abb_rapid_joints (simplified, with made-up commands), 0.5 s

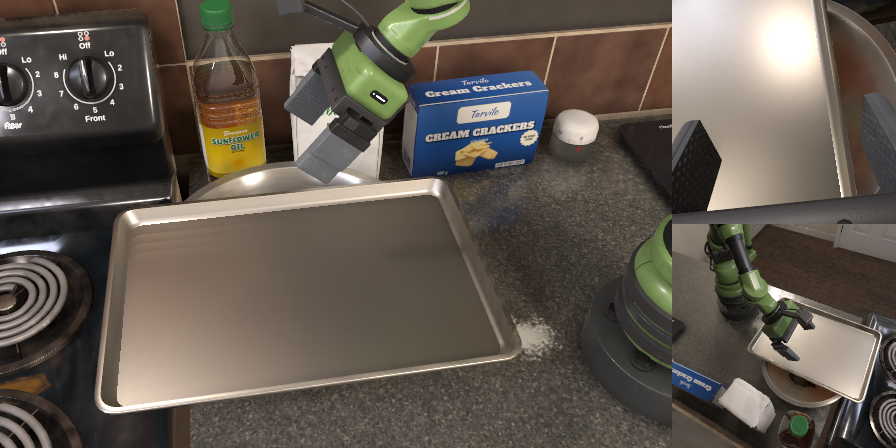R joints 35 30 107 -102 -28 -89, 367 -169 223, 65 2 -76, 0 -100 -3, 94. Camera 431 387 621, -12 -72 -68, -99 16 0
MoveAbsJ [34.7,29.6,107.3,-101.7,-28.3,-89.3], v10, fine, tool0;
g_MoveTo 94.0;

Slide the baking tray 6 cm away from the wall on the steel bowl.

Stop;
